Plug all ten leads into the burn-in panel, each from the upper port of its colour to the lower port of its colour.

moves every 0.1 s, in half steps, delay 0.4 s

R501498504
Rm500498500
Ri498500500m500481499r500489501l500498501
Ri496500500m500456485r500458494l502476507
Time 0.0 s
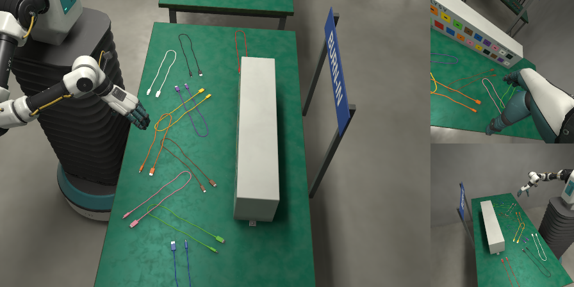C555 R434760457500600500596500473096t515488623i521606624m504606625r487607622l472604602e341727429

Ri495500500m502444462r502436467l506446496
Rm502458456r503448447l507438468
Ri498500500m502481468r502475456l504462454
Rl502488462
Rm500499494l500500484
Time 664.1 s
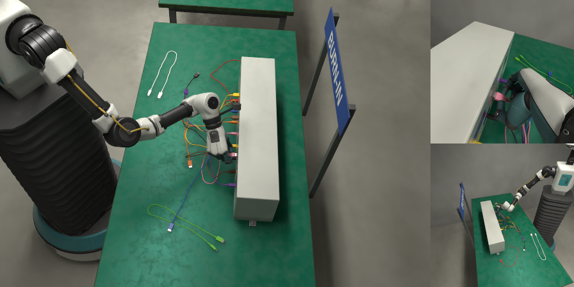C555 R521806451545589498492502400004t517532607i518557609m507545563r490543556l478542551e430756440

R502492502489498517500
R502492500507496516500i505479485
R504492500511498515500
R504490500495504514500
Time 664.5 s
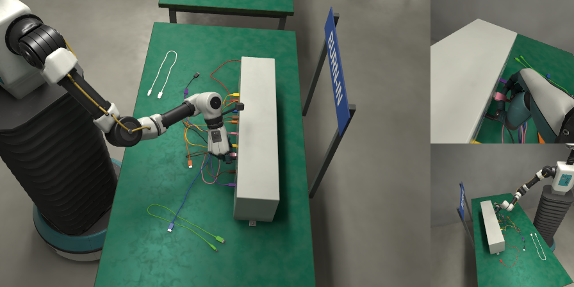C555 R521805450538593500495502400004t517532607i518557609m507545563r490543555l478542550e431754439

R504494504487506509500
R504496504496502500500
R502498502504498494500
hold
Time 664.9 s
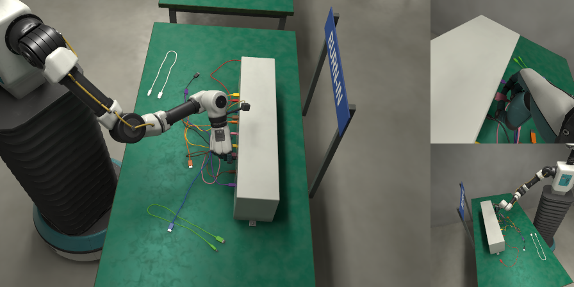C555 R520805450528596500496502400003t517533607i518557609m507545563r490543555l478542550e434753442

hold
hold
R504494502504498502500
R504492502506496502500
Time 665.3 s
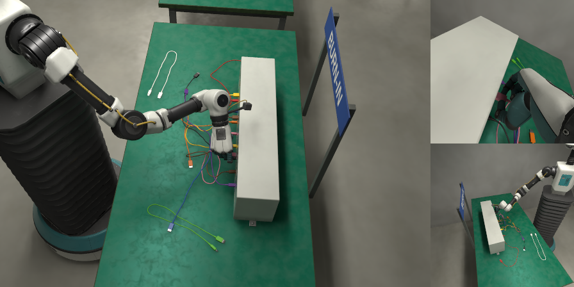C555 R521805450527596498494499400003t517533606i518557609m507545563r490543555l478542550e435754445

R506492502500500502500
R508492504492506502500
R508494504496504496500
R508496502504498492500
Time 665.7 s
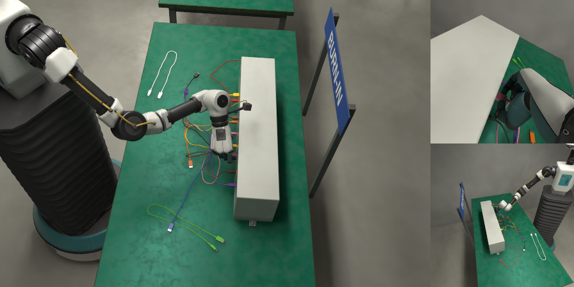C555 R521805450526597499495501400003t517533607i518557609m507545563r490543555l478542550e435753444

R510494501502494496500
R510492503498494504500
R510492505498498504500
R510494507500502498500
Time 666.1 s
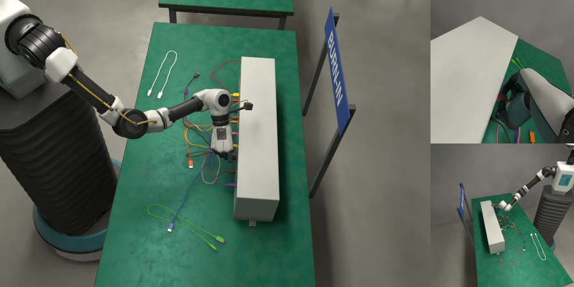C555 R521805450527596497493499400003t516533607i518557609m507545563r490543555l478542550e435754447

R510494505
hold
R508494504502500498500
Rt506516489i505479486
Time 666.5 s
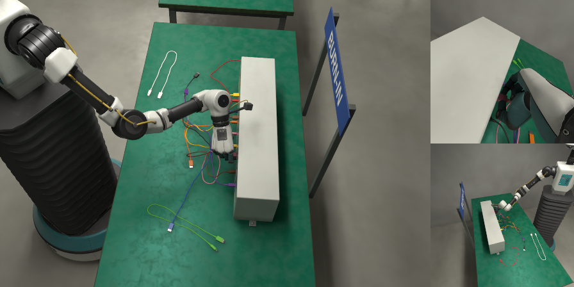C555 R521805450526597498496499400003t515533606i518557609m507545563r490543555l478542550e435753446

hold
R508492504
hold
R510492507502502500500
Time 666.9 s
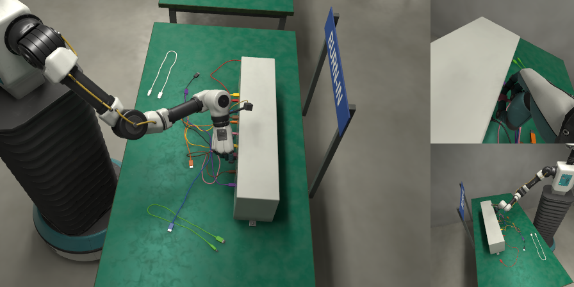C555 R522805450527596498494500400003t515533606i518557609m507545563r490543555l478542550e435753446

R510492509502504498500
R512492509498504496500
R512492509494500496500
R512490507498496500500
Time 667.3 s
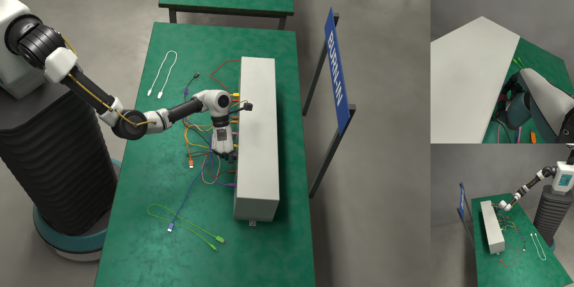C555 R522805450527596499494500400003t516533606i518557609m507545563r490543555l478542550e435753446

R512490507504494502500
R514490505504498502500
hold
R512490507500500498500
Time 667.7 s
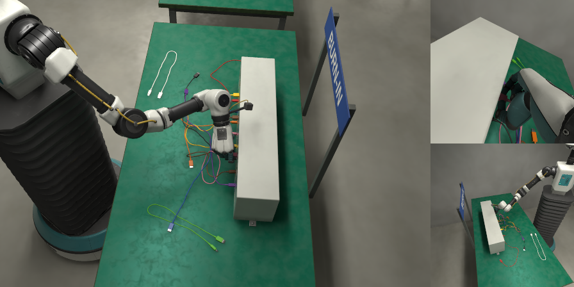C555 R522805450528596496492498400003t516533606i518557609m507545563r490543555l478542550e435754448

Rt504517489i505479485
hold
hold
R512492509500500496500
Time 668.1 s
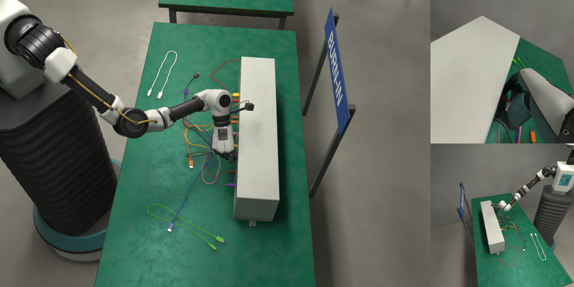C555 R522805450526597498493500400003t516533607i518557609m507545563r490543555l478542550e436753448

R512494509500500494500
R514492509
R514492507500498500500
hold
hold
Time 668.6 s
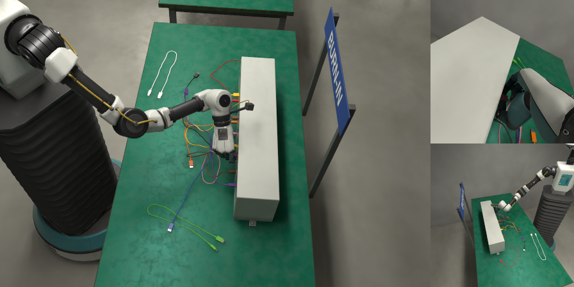C555 R522805450527596498493500400003t515534606i518557609m507545563r490543555l478542550e436753448

R504492504
R498494504502496500500
R494496502
R492496502
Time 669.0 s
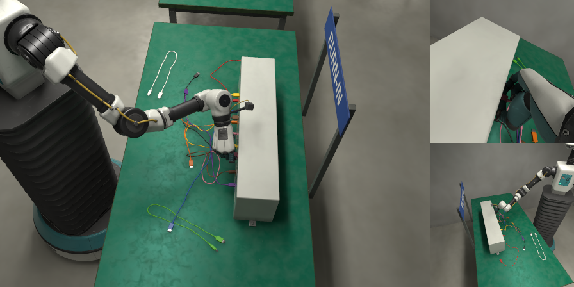C555 R523805450528596497493499400003t515534606i518557609m507545563r490543555l478542550e436754448

hold
Rt502515490i504480487
Rt502516489i505480486
Rt502517489i505479486
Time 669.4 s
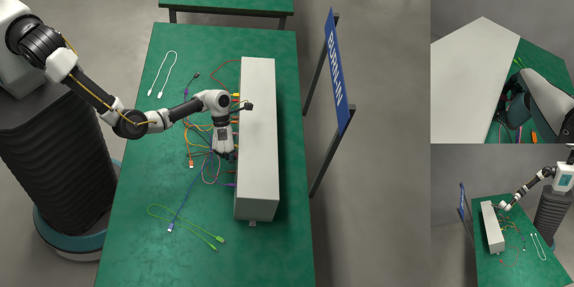C555 R522805450528596499494500400003t517533607i518557609m507545563r490543555l478542550e435753446

hold
R494496502t501509496i502488494
Rt501500500i500499500
Rt500498500i500502500
Rt500496500i500503499
Rt499491500i499511498m500499503r500499502l500499501
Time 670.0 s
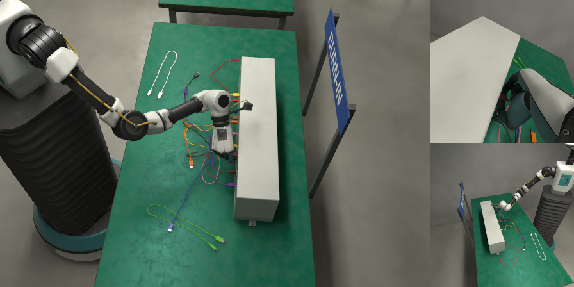C555 R522805450527596499495500400003t517533607i518557609m507545563r490543555l478542550e435753445

Rt499490500i499511498m500500506r500496504l500499503
Rt499496499i499507499m500500506r500499505l501498506
Rt500501499i500501500m500500506r500499503l501499504
R494490502t500503499m500499505r500500506
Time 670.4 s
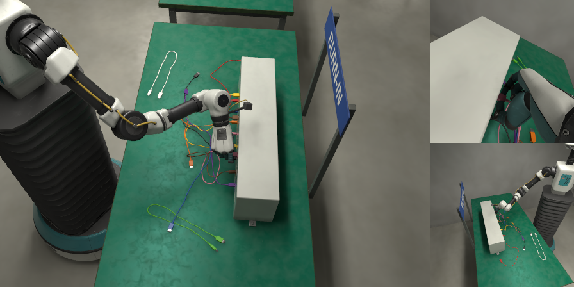C555 R522805451527596499495500400007t518531607i518560609m507545563r490543555l478542550e435753445

R486480501498500498500m500499504l500500502
R476476501498500492500t500501500m500500503r500499505
R466482500499500484500r500500502
R462490502499500480500l500500502
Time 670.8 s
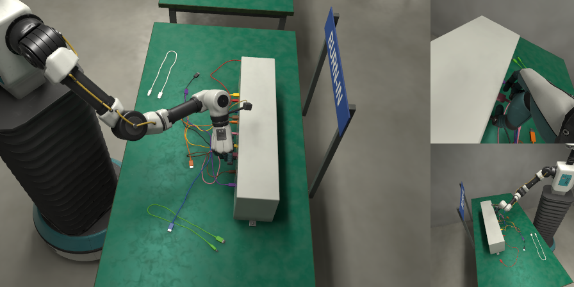C555 R521805450527596499495500400018t517524607i517569608m507544569r490541560l478540555e435754445

R468492502499500484500
R478494501499500490500
Rl501500501
hold
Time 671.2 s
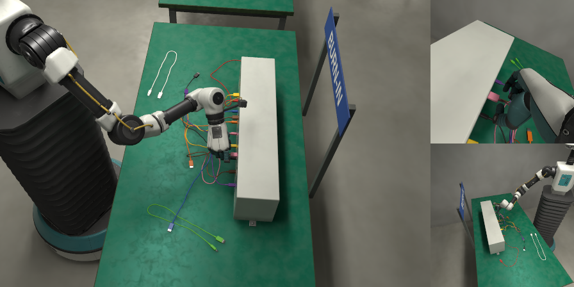C555 R518802451533594498494500400016t517525606i517569608m507544574r490540566l478539557e432753438

hold
hold
R489498515500490500500
R478498529500480500500
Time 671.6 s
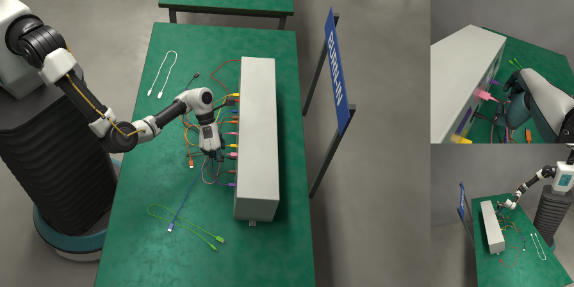C555 R513801450540591497495499400016t517526607i517569608m507544574r490540566l478539559e428753432

R468502542500468500500
R463502548500462500500t500499500i500501500
R463502552500460502500
R467502552500460502500
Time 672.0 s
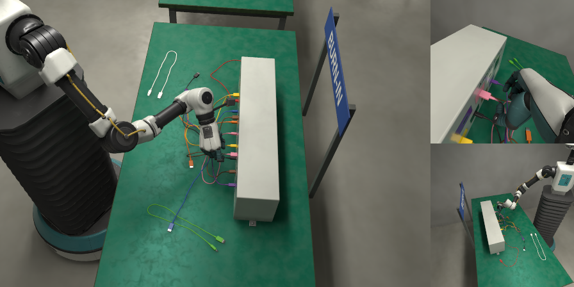C555 R513801451540591497495499400016t517526607i517569608m507544574r490540566l479539559e428753432

R473504553500460502500
R479504551500460502500
R485504551500458502500
R489502551502458500500
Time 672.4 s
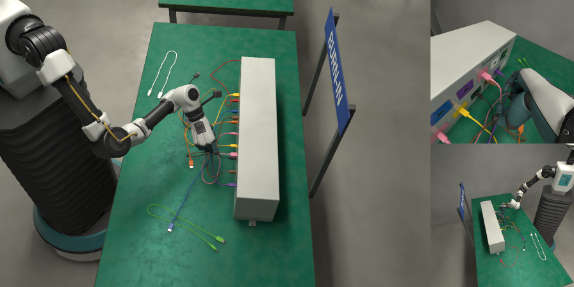C555 R506802461539592508521499402017t517525607i517569608m507544574r490540566l479539559e422755428

R491504550502460500500
R493502548500460500500
R495502550500460500500
R495502550500458502500
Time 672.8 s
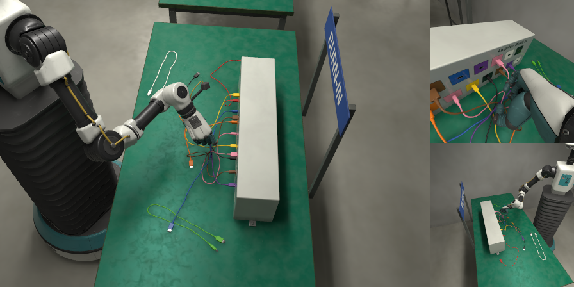C555 R502803472534592518548499412017t517525607i517569608m507544574r490540566l479539559e417758427

R495504550500458502500
R495502548500460500500
R494504544500460500500
R494502538500460500500
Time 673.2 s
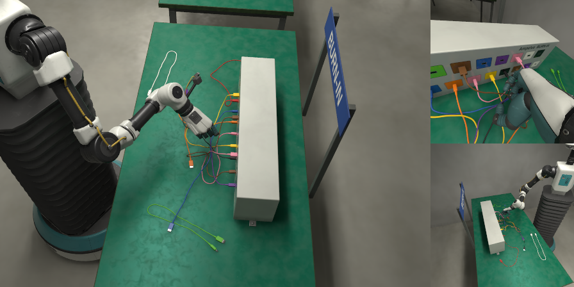C555 R500804482528592527571500429017t517525607i517569608m507544574r490540566l479539559e414759427

R492502528498460500500
R491502520500460500500
R487502513500458500500
R488502507500458500500
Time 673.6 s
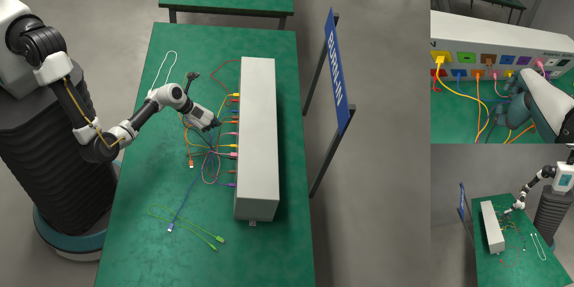C555 R499805491518593533588500452017t517525607i517569608m507544574r490540566l479539559e413760427

R486502503498460500500
R486502501498460500500
R486502501500460500500
R488504501500460502500
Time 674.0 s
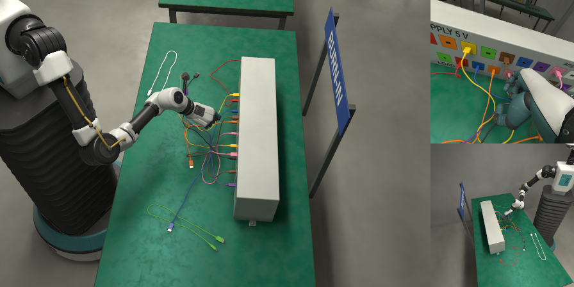C555 R497806496508593536598500479017t517525607i517569608m507544574r490540566l479539559e415756422

R488504501500460502500
R486502501498460500500
R486502501498458500500
R486500503500462500500
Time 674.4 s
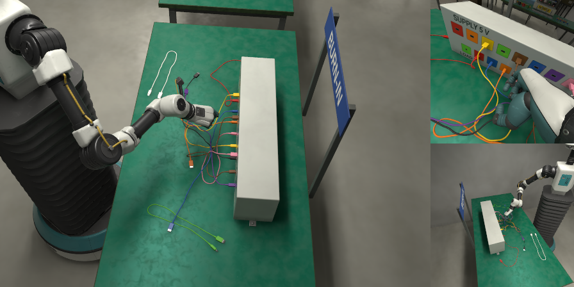C555 R494807496498593536600499508017t517525607i517569608m507544574r490540566l479539559e419747415

R492500502500476500500
R496498502
hold
R498496502
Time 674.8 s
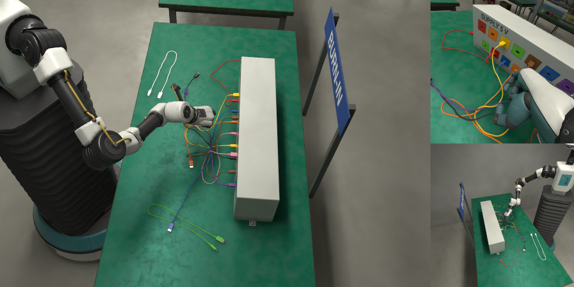C555 R491809496487594533593500536017t517525607i517569608m507544574r490540566l479539559e424740412

hold
R496498502500490500500
R490500501500476500500
R486502503500464500500
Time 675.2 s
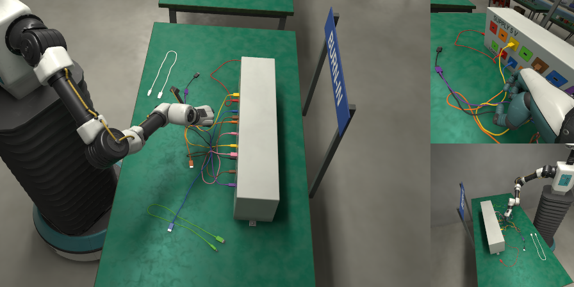C555 R490809496484594531589500546017t517525607i517569608m507544574r490540566l479539559e426737411

R486504503498460500500
R486502503498460498500
R484500503498458498500
R484500503500458500500
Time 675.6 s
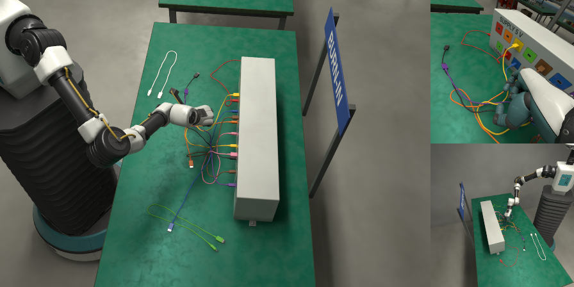C555 R488809496481594529584500555017t517525607i517569608m507544574r490540566l479539559e427735411

R484500503500458500500
R482502503500458500500
R480502503500458500500
R480502499500460498500
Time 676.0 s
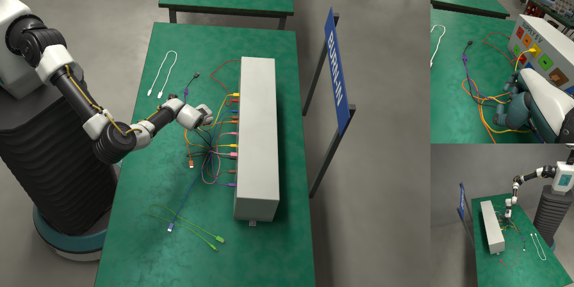C555 R485811495474594522565500576017t517525607i517569608m507544574r490540566l479539559e432732413

R480500491500458498500
R479502481500458498500
R477502473500460500500
R476502465500460500500
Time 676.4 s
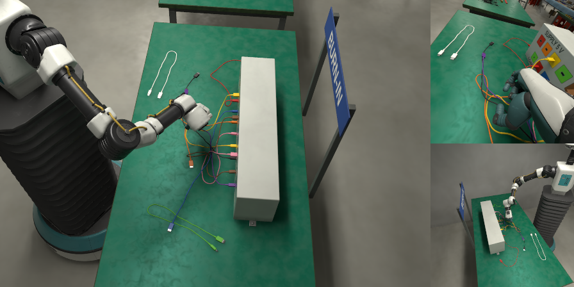C555 R482812495469594514540500592017t517525607i517569608m507544574r490540566l479539559e434733416

R476502457500458498500
R475502455500458498500
R473502452498460500500
R473502452498460500500
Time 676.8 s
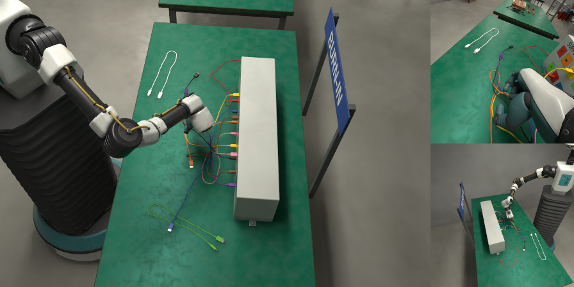C555 R478813490467594505513500599017t517525607i517569608m507544574r490540566l479539559e435735419

R473502452500460498500
R473502452500458498500
R475502453500460500500
R479502451500460500500
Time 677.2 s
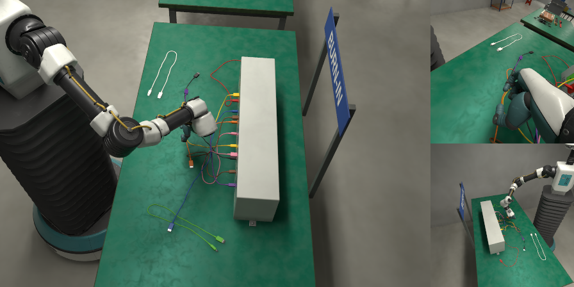C555 R474814482468595496487500599017t517525607i517569608m507544574r490540566l479539559e436733419

R483502451500460500500
R489502449500458500500
R495502450500458500500
R499502448500460498500
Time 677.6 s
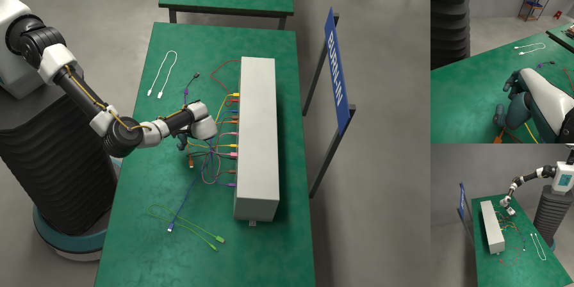C555 R468815470472595487457500590017t517525607i517569608m507544574r490540566l479539559e437732418

R503500448500460498500
R505500452500464500500
R504500464500472500500
R501500478498482500500
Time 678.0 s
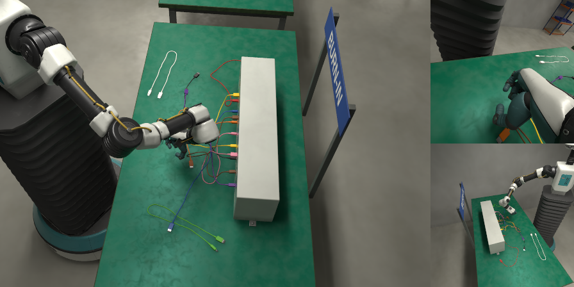C555 R467816461477595481435499576017t517525607i517569608m507544574r490540566l479539559e436733418

R499498490
hold
hold
hold
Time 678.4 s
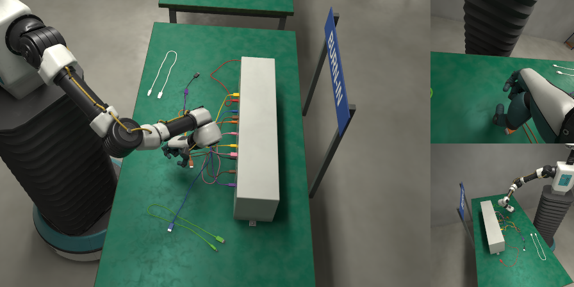C555 R468817450483596476417499556017t517525607i517569608m507544574r490540566l479539559e436735419

hold
R498496502
B498498500
B494494500
B488489500
B484484500
B480481500
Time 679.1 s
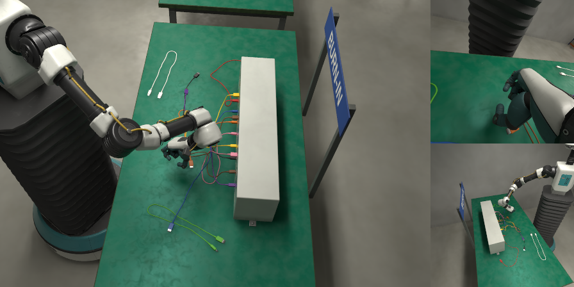C555 R468817449483595475417500555017t517525607i517569608m507544574r490540566l479539559e436735419

B477478500
B474475501
B473473501
B472473500
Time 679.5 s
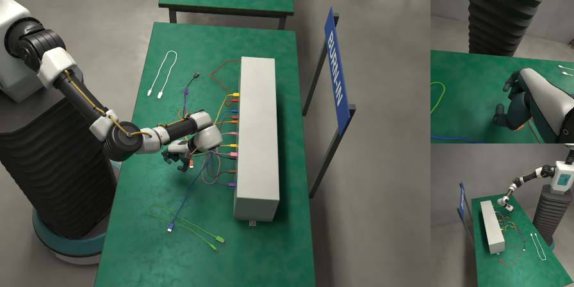C555 R469817444483595475417500555017t517525607i517569608m507544574r490540566l479539559e436736414

B471473500
B471473500
B473475500
B476477500
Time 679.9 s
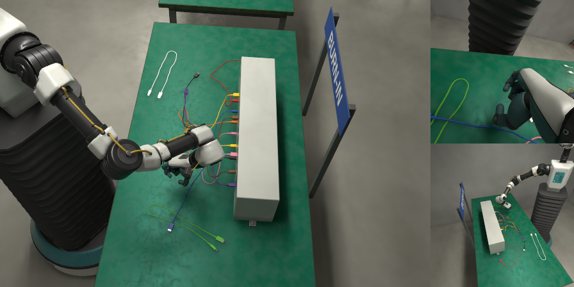C555 R470817431483595475416500555017t517525607i517569608m507544574r490540566l479539559e438736399

B479479501
B483483500
R500496506500500500500 B486487500
R498496504 B491491500
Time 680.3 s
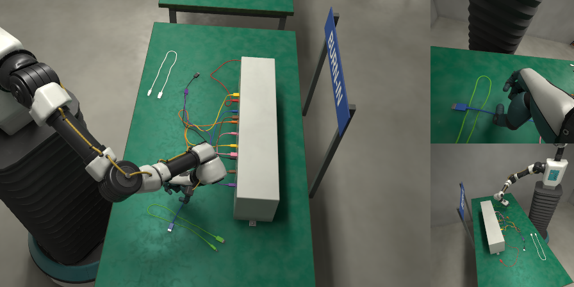C555 R472817414484595475416500555017t517525607i517569608m507544574r490540566l479539559e439735382

B495496500
hold
hold
hold
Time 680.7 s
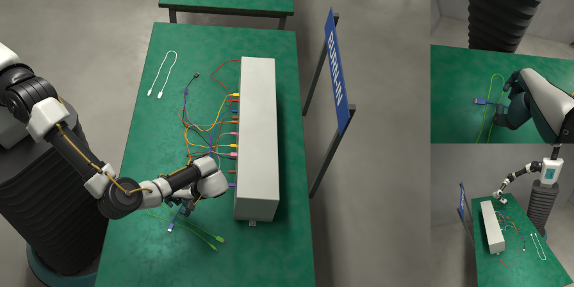C555 R473817401483595475416500555017t517525607i517569608m507544574r490540566l479539559e440735371

hold
hold
R500512500
R500526502
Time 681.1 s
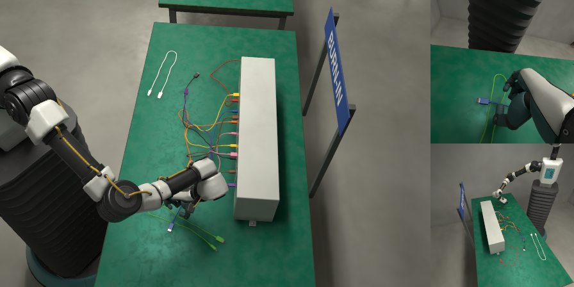C555 R473817400484595475416500555017t517525607i517569608m507544574r490540566l479539559e441735369

R500530504
R500524504
R500514504
hold
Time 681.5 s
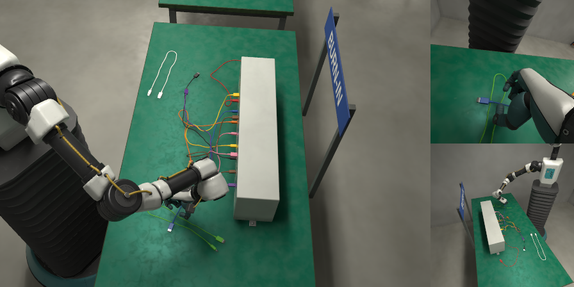C555 R473817399484595475416500555017t517525607i517569608m507544574r490540566l479539559e440736370

hold
hold
hold
hold
